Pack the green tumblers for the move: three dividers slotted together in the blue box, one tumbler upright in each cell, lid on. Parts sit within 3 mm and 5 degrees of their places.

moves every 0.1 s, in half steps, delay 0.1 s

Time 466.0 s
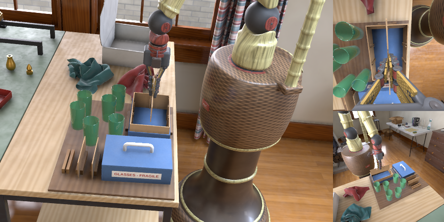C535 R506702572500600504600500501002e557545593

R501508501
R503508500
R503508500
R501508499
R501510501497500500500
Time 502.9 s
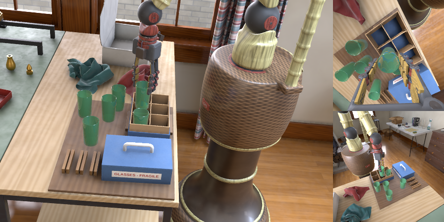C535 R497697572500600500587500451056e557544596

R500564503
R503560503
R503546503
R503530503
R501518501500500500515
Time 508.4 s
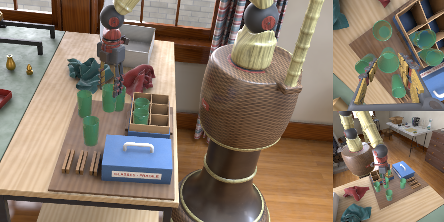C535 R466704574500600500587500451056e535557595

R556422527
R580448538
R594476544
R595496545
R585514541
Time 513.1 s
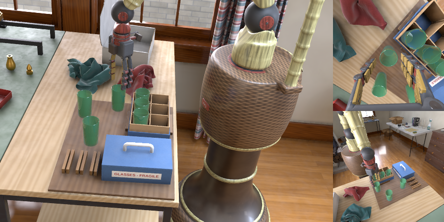C535 R473707594500600500571500430071e538555605

R503508500
R501520499
R500530500
R500534500500500500482
R501528501
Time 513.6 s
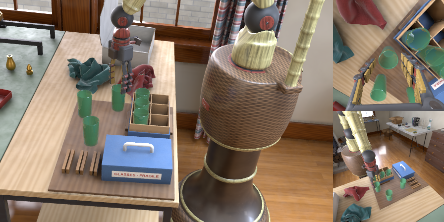C535 R472712593500600500571500430071e535558604

R504520502
hold
hold
hold
hold
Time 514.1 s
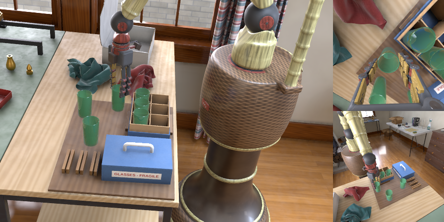C535 R473716594500600500571500430056e532561604

hold
R501480501
R503458500
R503432500
R507414499
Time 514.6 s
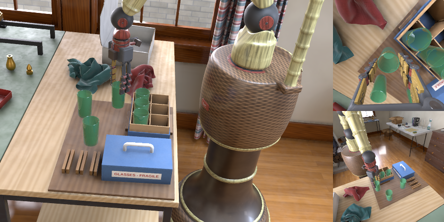C535 R473711594500600500571500430056e535558604

R516400499
R533398497
R558412495
R581430492
R598458490
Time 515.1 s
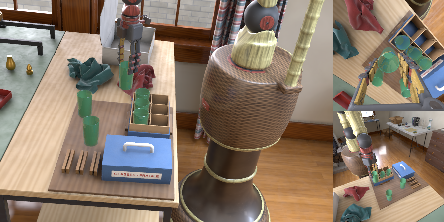C535 R479689593499600500571500430056e552544606

R606480487
R611498486
R604508487
R585528491
R558544495
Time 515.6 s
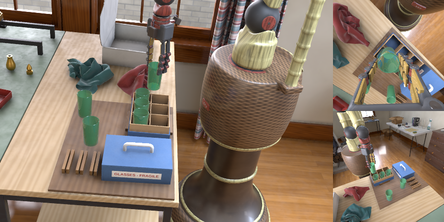C535 R509685590499600500571501430056e574536607

R528546498
R508534500
R503516503500500500500
hold
R503496503
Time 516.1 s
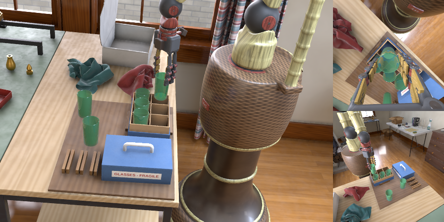C535 R514695589500600500571500430056e571539605

hold
R501500501
R500516500
R500536500
R501556501
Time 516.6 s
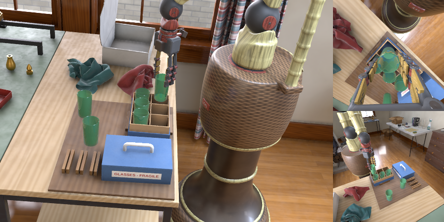C535 R515696589500600500571500430056e570539605

R501564501
R503560503
R503548503
R503532503
R501518501499500501515
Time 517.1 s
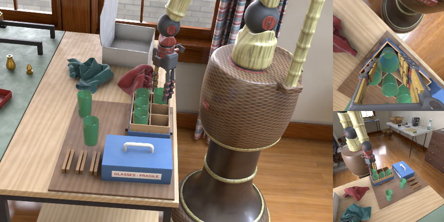C535 R515713589500600500571500430056e556548601

R501506501
hold
hold
hold
hold
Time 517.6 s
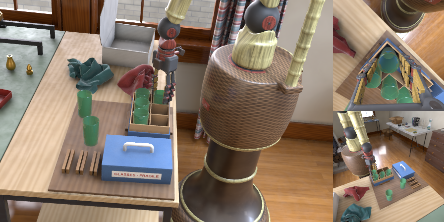C535 R515715589499600500571500430065e554550601

hold
hold
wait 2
R501482501
R500464500
R494442500
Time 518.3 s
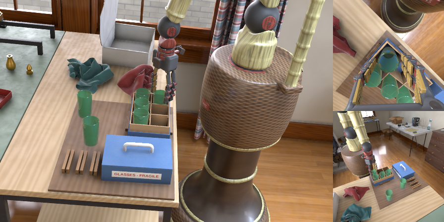C535 R514713589499600500571500430071e555549601

R486430500
R455436496
R422452491
R403470487
R400484487
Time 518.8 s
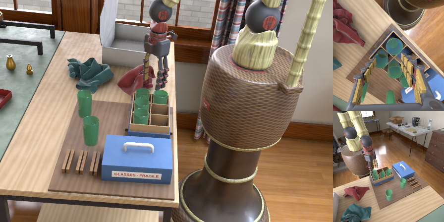C535 R505699588499600499571500430071e561543603

R401492489
R401494489
R401496489
R401498486
R401498486
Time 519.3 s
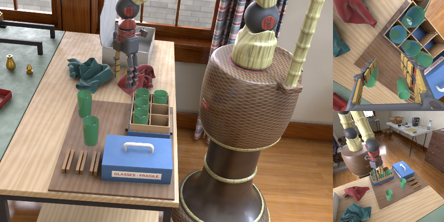C535 R475698583500600500571500430071e545550601

R401498486
R401504489
R404512489
R420524491
R438530493
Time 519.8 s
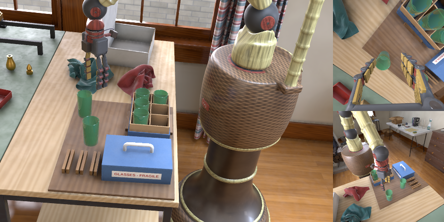C535 R449700578501600500571499430071e529561598

R465532495
R486526497
R500514500
hold
Re485504495
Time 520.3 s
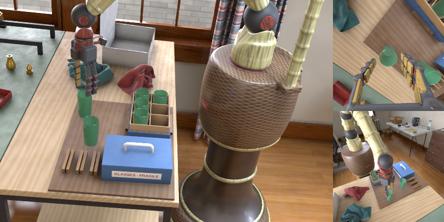C535 R442707577500600500571500430071e521570596

hold
hold
R501508501
R501520501
R501530501
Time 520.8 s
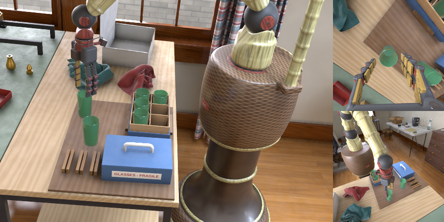C535 R442709577500600500571500430071e520570596

R501532501500500500482
R503528500
R503518500
hold
R503500503
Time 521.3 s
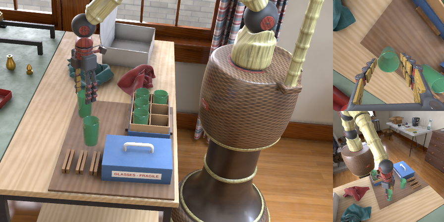C535 R441716577500600500571500430063e517574595

hold
hold
hold
R501482501
R501462501
R501436501
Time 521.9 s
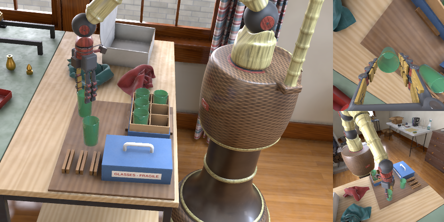C535 R441714577500600500571500430056e517574595

R506418500
R520406498
R538406497
R561418495
R579434494
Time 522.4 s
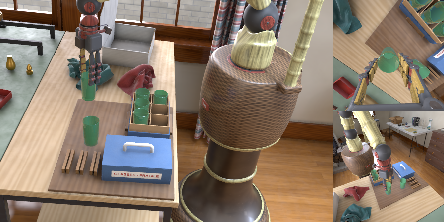C535 R447693577499600499571500430056e528561597

R594452491
R599466489
R604480490
R604488490
R605494492
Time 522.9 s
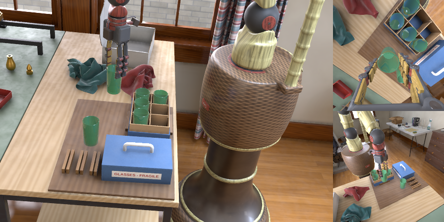C535 R472684575499600500571501430056e547546598

R605496492
R605496492
R605498492
R603504493
R598512493
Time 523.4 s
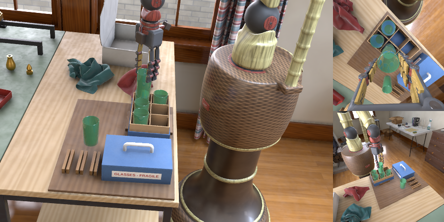C535 R500684573499600500571501430056e566538600

R577528494
R550542497
R523544501
R507534502
R501516501
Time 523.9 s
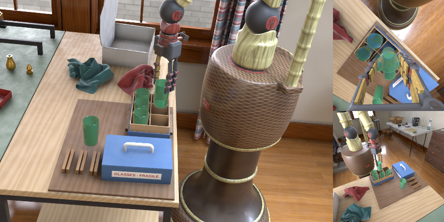C535 R515692571500600500571500430056e571539599

hold
hold
hold
hold
R498518504
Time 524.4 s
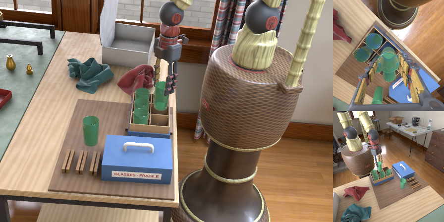C535 R515695571500600500571500430056e569540598

R500540506
R501558504
R501562501
R501558501
R503548503
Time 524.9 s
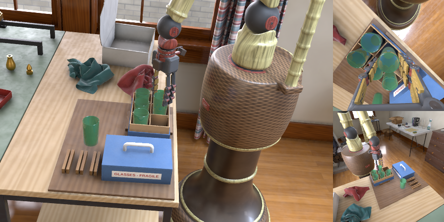C535 R514708572500600500571500430056e560546594

R503532503
R501518501499500501515
R501506501
R501500504500500500500
hold
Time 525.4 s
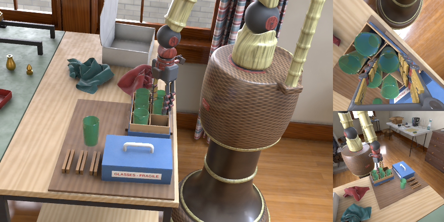C535 R514715571499600499571500430056e554551591

hold
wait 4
R501496501
hold
hold
hold
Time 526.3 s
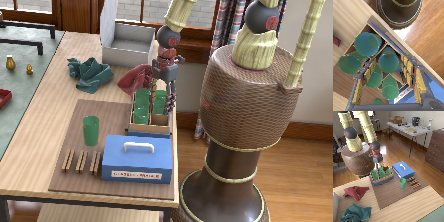C535 R514715572500600500571500430071e554551591

R501482501
R500464503
R494442500
R486430494
R462428481
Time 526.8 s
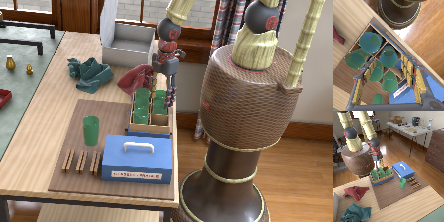C535 R514707571499600499571500430071e559547593

R440438469
R422456458
R416472452
R414482452
R414486452
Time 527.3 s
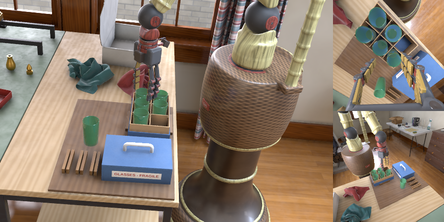C535 R496695560500600500571500430071e557545592

R414492452
R414496452
R414502452
R414504452
R416514455
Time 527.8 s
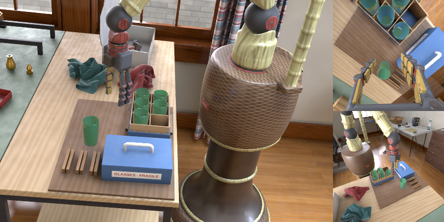C535 R472694546501600500571500430071e543553584

R419522458
R434536466
R455544476
R478540488
R492528497
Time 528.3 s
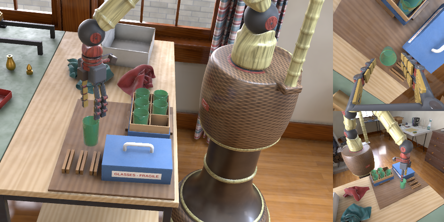C535 R455704536501600500571500430071e529568576

R501514501
hold
hold
hold
R500508503
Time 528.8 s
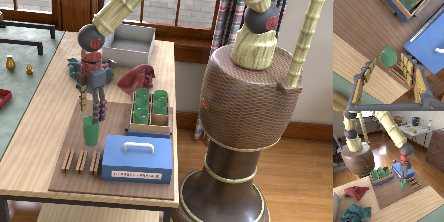C535 R455707536500600500571500430071e527571575

R500520503
R501530504
R501532501500500500482
R501528501
R503520503
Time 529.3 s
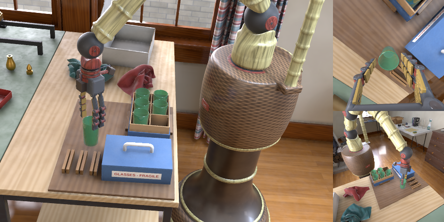C535 R454714536500600500571500430071e525574574

R503508503
hold
hold
hold
hold
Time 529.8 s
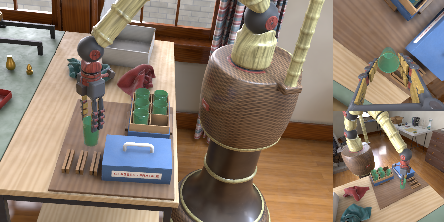C535 R454716536500600500571500430056e524576573

hold
hold
R501494504
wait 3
R500478503
R500460503
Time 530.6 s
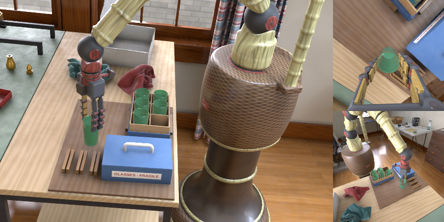C535 R454716536500600500571500430056e524576573

R500434503
R507420504
R517404506
R536404512
R558414517
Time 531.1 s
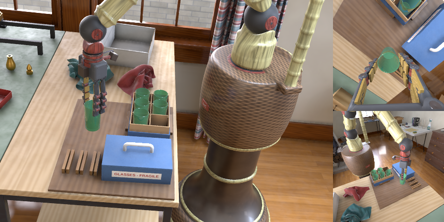C535 R457697537500600500571500430056e530566577

R577432523
R591454527
R598470528
R602484530
R601490531
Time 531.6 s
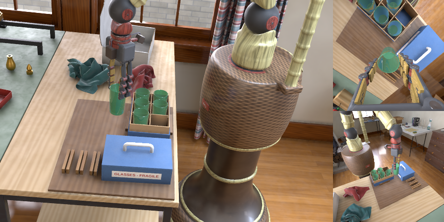C535 R476684543499600500571500430056e548549584

R602496530
R602496530
R602502530
R598510528
R577528523
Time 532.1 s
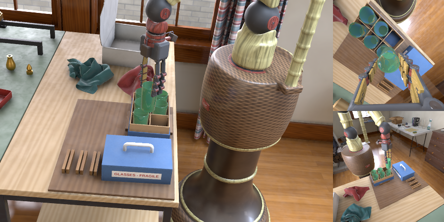C535 R506684551499600500571500430056e566540591

R549542517
R522544509
R507534504
R501516501
hold
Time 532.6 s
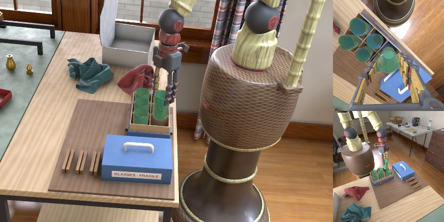C535 R515695554500600500571500430056e568542591

hold
hold
R500516503
R500540503
R501560501
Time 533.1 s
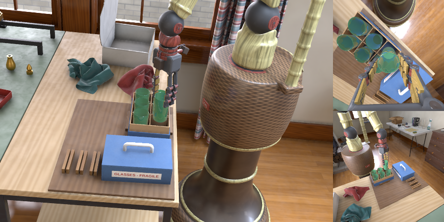C535 R515697554500600500571500430056e566542590

R501564501
R501558501
R503546503
R501532504
R501520504499500501515
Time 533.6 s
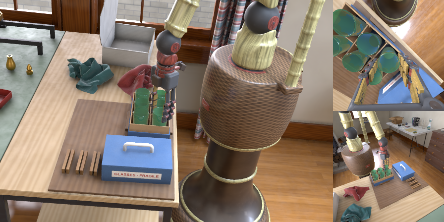C535 R515713554500600500571500430056e556551583

hold
R501498501
hold
hold
hold
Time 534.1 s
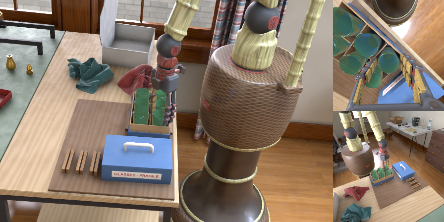C535 R515715554500600500571500430071e555553582

hold
hold
R500480503
R500462503
R501440501
R500430497500502500469
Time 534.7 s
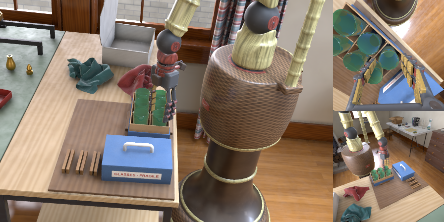C535 R515710554500600500571500430071e557551584

R489436474500514500500
R479452448501526499500
R472472433501532499500
R471486428499534499500
R472494430497536500500
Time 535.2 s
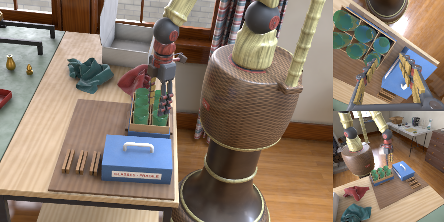C535 R510698542500600500556501417059e562546583

R475494433499536501500
R475496433499534501500
R474498431497534500500
R474504431499534499500
R474508434499534499500
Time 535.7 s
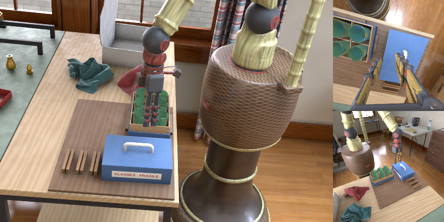C535 R503698523500600500526500404040e557551573

R478514441499530501500
R481520454499526501500
R489524471499516501500
R495522486497508500500
R499512499
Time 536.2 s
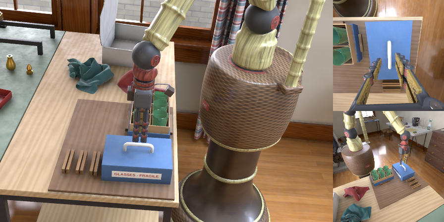C535 R498704510500600501504501400040e551559563

R500500503
R501496504499500501500
hold
R501500501
R501518501
